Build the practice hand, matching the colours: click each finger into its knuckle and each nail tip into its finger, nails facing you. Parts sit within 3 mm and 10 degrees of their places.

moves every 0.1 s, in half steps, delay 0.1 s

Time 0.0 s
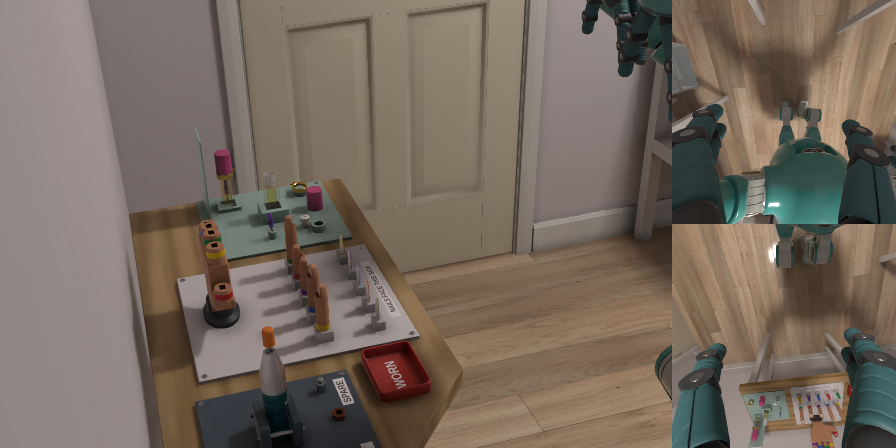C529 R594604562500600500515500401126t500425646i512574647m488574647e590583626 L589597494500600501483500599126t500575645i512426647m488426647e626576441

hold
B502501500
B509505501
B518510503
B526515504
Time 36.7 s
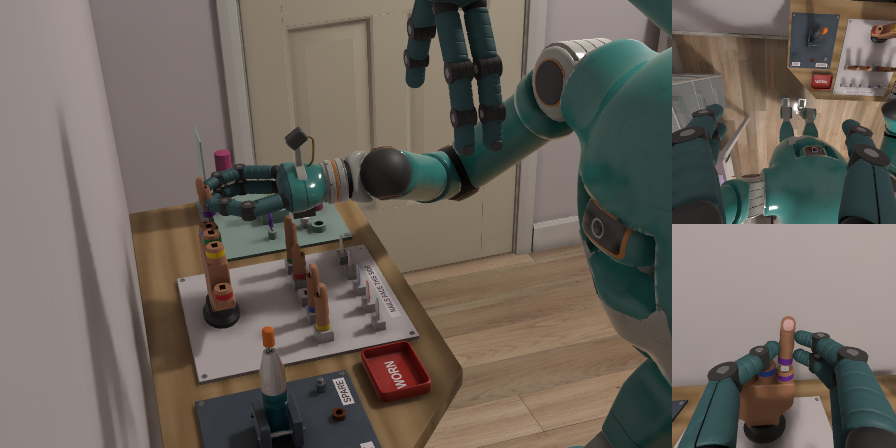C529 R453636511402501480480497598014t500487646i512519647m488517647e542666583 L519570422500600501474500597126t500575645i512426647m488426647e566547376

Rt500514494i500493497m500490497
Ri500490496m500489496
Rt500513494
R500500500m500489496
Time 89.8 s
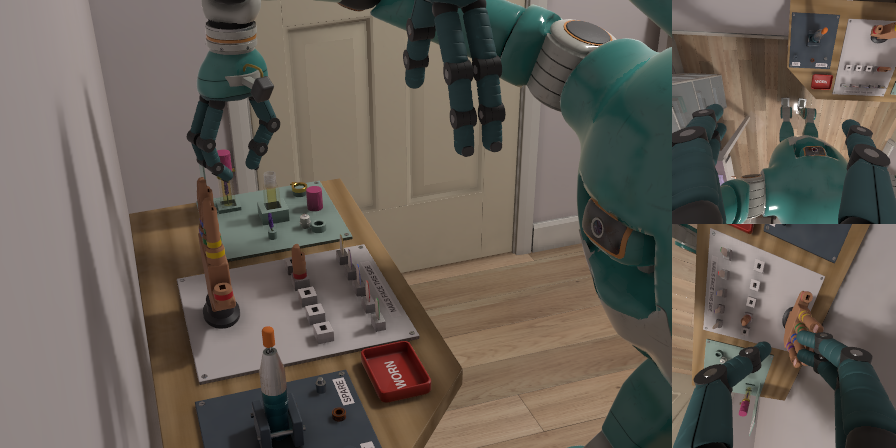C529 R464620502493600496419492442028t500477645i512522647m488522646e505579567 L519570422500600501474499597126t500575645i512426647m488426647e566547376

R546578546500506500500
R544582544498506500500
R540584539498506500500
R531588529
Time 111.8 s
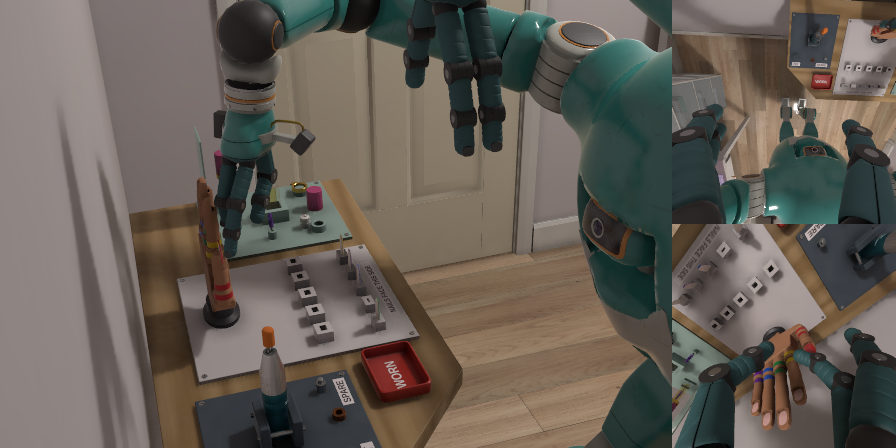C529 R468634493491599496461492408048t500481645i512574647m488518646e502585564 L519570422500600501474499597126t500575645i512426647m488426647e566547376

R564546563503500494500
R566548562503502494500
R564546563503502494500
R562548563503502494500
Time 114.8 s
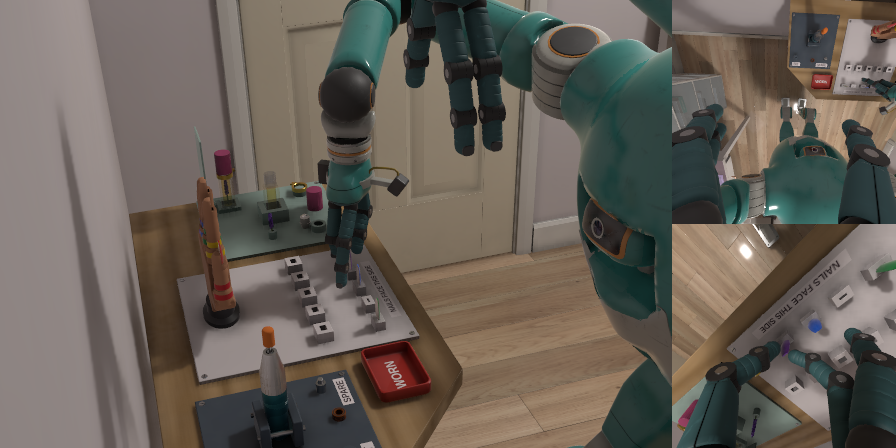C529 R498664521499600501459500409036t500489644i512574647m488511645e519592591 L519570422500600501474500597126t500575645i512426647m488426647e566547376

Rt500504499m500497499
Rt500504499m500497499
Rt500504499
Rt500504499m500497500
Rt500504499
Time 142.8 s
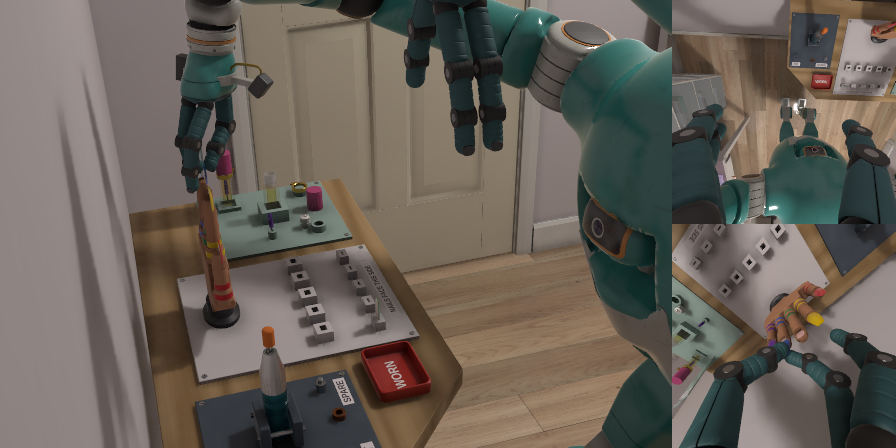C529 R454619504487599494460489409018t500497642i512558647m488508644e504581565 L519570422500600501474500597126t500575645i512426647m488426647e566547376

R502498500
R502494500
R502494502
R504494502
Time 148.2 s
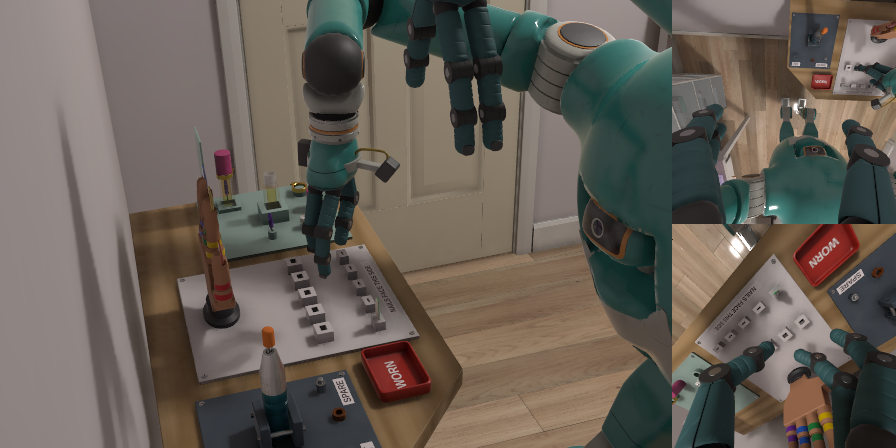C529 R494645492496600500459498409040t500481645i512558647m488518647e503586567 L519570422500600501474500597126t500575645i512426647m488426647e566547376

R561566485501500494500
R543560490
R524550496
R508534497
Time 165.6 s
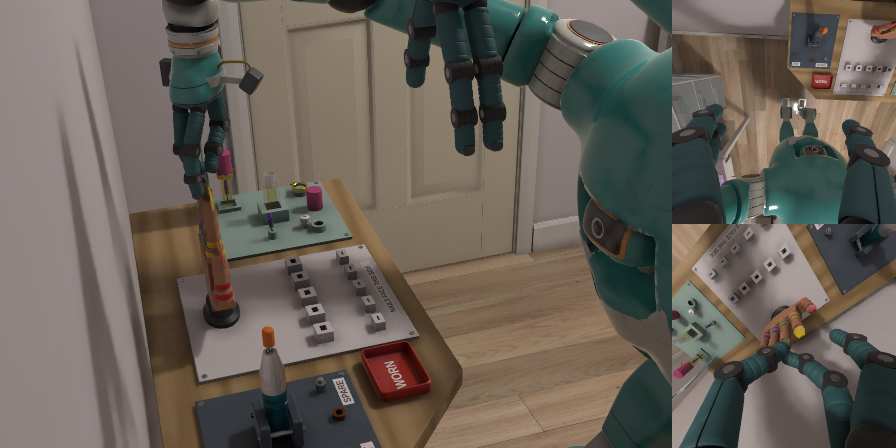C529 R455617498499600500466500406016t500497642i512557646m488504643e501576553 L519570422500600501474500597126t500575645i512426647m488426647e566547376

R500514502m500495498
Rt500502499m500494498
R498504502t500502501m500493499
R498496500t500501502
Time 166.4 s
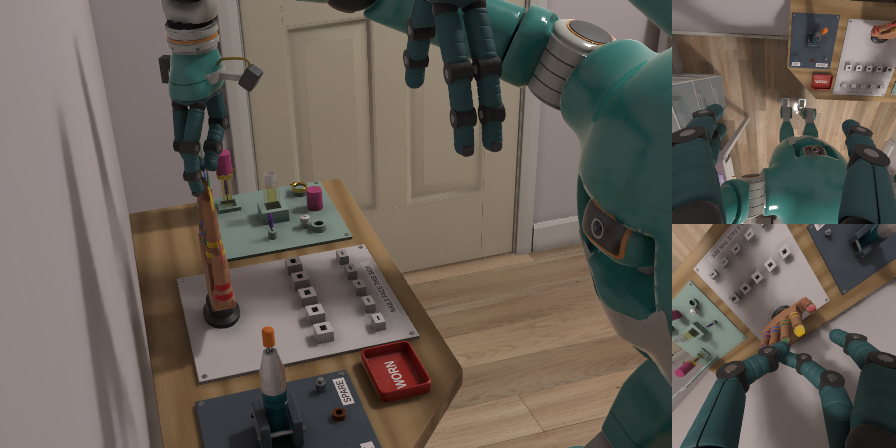C529 R455615498500600500466500406014t500498642i512557646m488502643e502576553 L519570422500600501474500597126t500575645i512426647m488426647e566547376

Rt500500499m500501500
Rt500500501m500500501
Rt500485505m500510505
Rt500483504m500514504
hold
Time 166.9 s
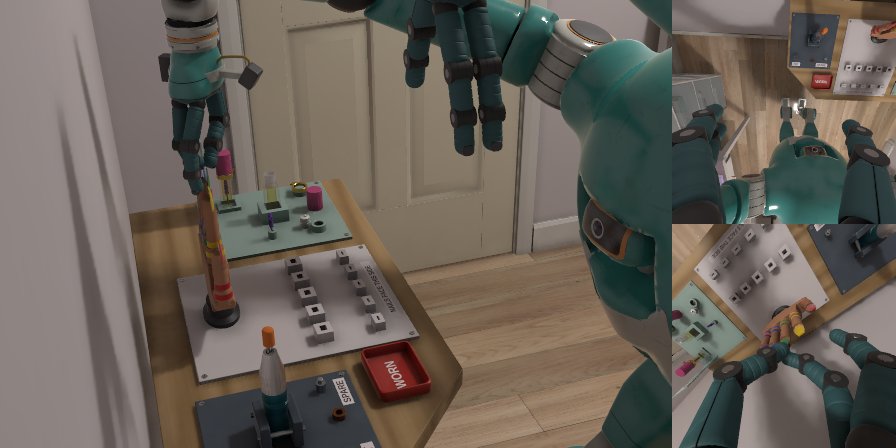C529 R455615498500600500466500406018t500496642i512557646m488504643e502575553 L519570422500600501474500597126t500575645i512426647m488426647e566547376

Rt500493501
hold
hold
hold
hold
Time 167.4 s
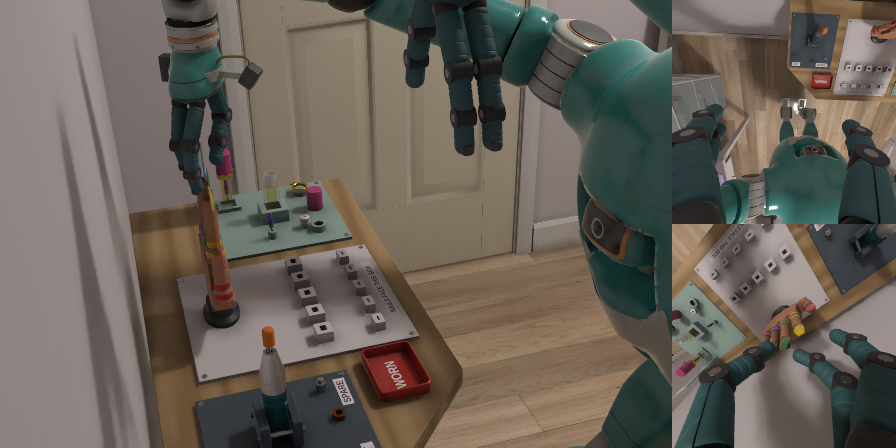C529 R455615498500600500466500406039t500481645i512557646m488517646e502575553 L519570422500600501474500597126t500575645i512426647m488426647e566547376

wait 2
R500486500t500481500i500479500m500519500
R500470500t500473500i500487500m500527500
R502462500t500468500i500499500m500533500
R506462501500498500500
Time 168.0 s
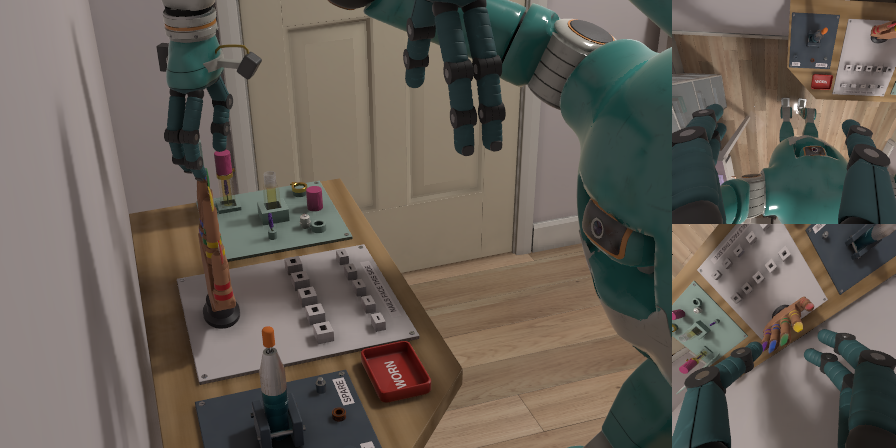C529 R455611498500600500466500406060t500462646i512544647m488535647e502574552 L519570422500600501474500597126t500575645i512426647m488426647e566547376

R523468506500488500500e511480509
R541476510500478500500
R553482513500472500500
R559488513500468500500
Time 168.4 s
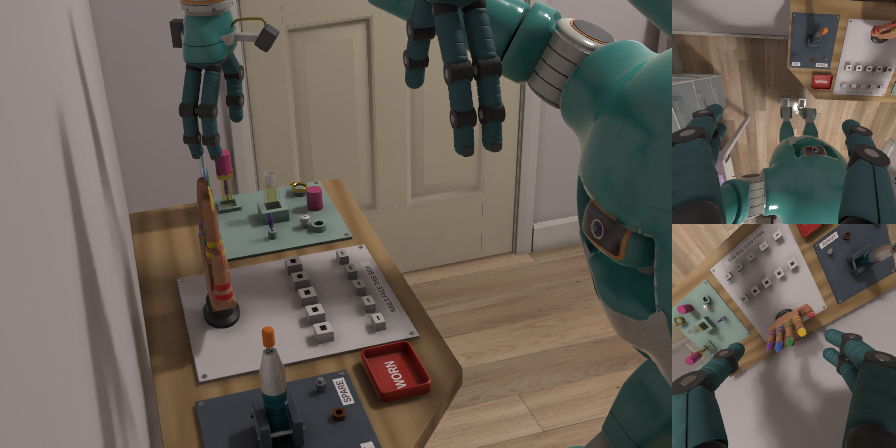C529 R461604499499600500477500403089t500447646i512553647m488553647e504571554 L519570422500600501474500597126t500575645i512426647m488426647e566547376

R560494515500466500500
R562496515500466500500
R562496515500468498500
R560496515502468498500e517496533
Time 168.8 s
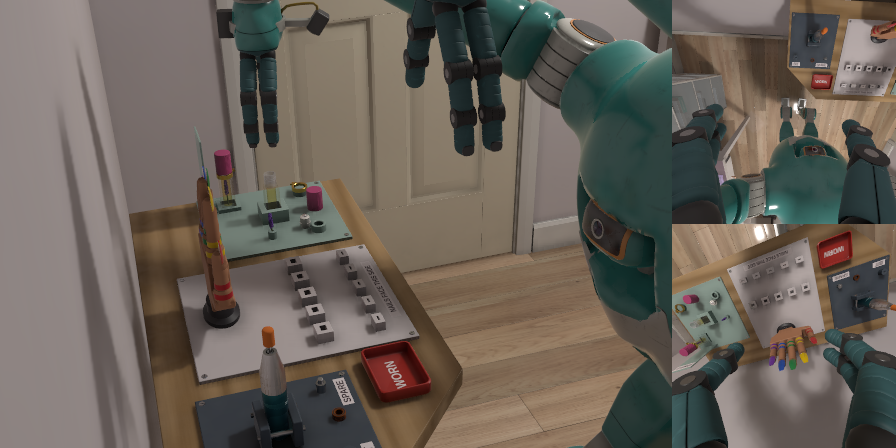C529 R475603502498600500503500400089t500446645i512553647m488553647e507571563 L519570422500600501474499597126t500575645i512426647m488426647e566547376

R553498513502472498500e516494527
R543498510500476498500e514496523
R529500505500486498500
R516500503500492500500
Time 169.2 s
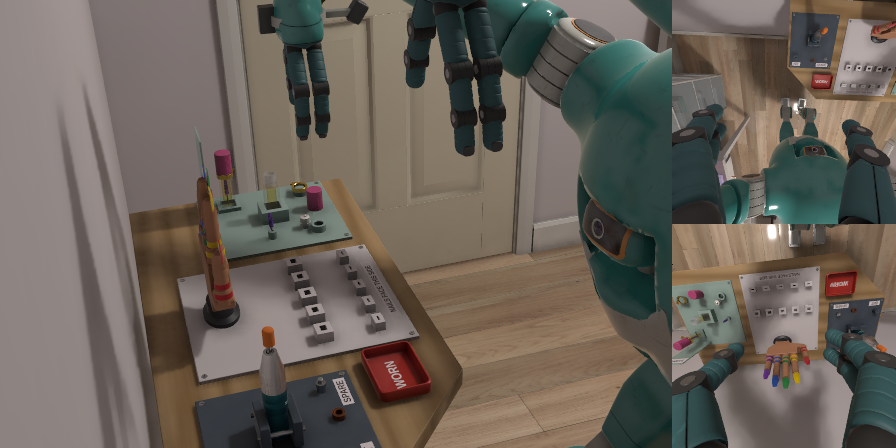C529 R486602505499600500522501403089t500446645i512553647m488553647e511570570 L519570422500600501474500597126t500575645i512426647m488426647e566547376

R508502501
hold
R500502500
hold
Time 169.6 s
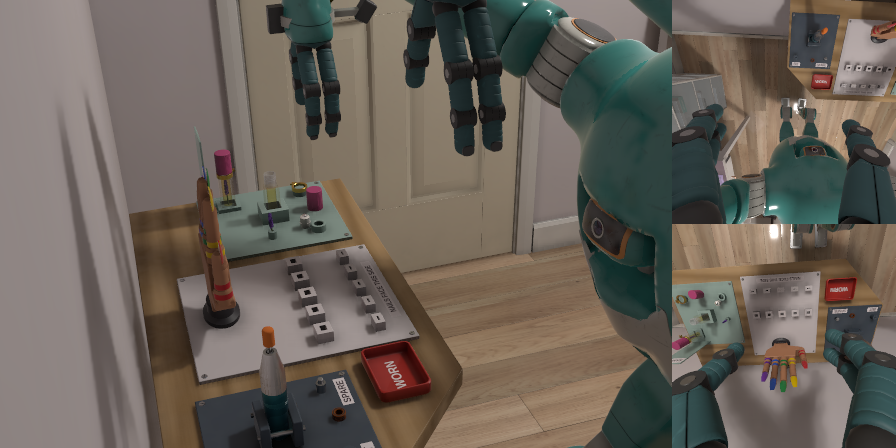C529 R487603505499600500524501403089t500446645i512553647m488553647e512570571 L519570422500600501474500597126t500575645i512426647m488426647e566547376

hold
hold
hold
hold
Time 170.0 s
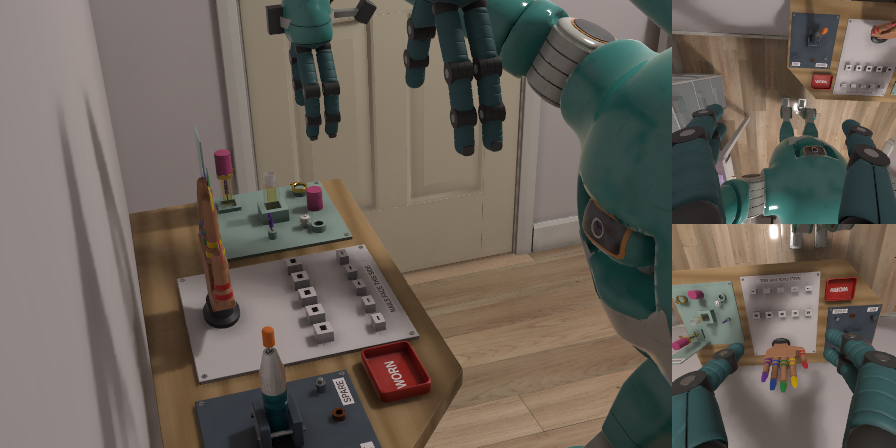C529 R487603505499600500524501403089t500446645i512553647m488553647e512570571 L519570422500600501474500597126t500575645i512426647m488426647e566547376

hold
hold
hold
hold
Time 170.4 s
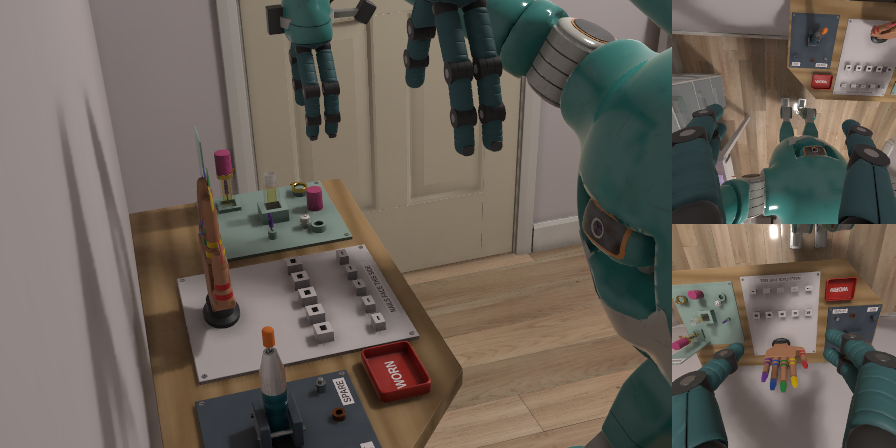C529 R487603505499600500524501403089t500446645i512553647m488553647e512570571 L519570422500600501474500597126t500575645i512426647m488426647e566547376

done
